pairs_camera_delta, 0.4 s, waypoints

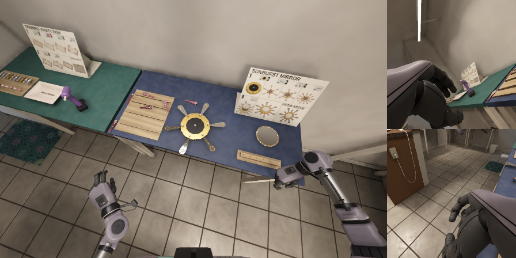R 463 306 672, 12 80 58, -99 7 11, 11, tips 15 28 108, 22 65 110, 5 43 74, -11 40 66, -27 38 59. L -400 225 604, -44 -31 84, 37 79 48, 34, tips 15 -22 125, 23 -72 125, 5 -72 125, -11 -40 66, -27 -38 59. Base. Head 0 66. Camera 786, 0 -41 -91

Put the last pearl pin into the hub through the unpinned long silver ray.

R: position x=+0 y=-1 z=+0 rotation rx=+0.1 ry=+0.0 rz=+0.1 grip=+1 thumb thumb_x=+0 thumb_y=+0 thumb_z=+0 index index_x=+0 index_y=+0 index_z=+0 middle middle_x=+0 middle_y=+0 middle_z=+0 ring ring_x=+0 ring_y=+0 ring_z=+0 little little_x=+0 little_y=+0 little_z=+0 | L: position x=+0 y=-1 z=+0 rotation rx=+0.1 ry=-0.1 rz=-0.1 grip=+1 thumb thumb_x=+0 thumb_y=+1 thumb_z=+0 index index_x=+0 index_y=+0 index_z=+0 ring ring_x=+0 ring_y=+0 ring_z=+0 little little_x=+0 little_y=+0 little_z=-1 | base forward=-21 left=-114 turn_left=+7.9
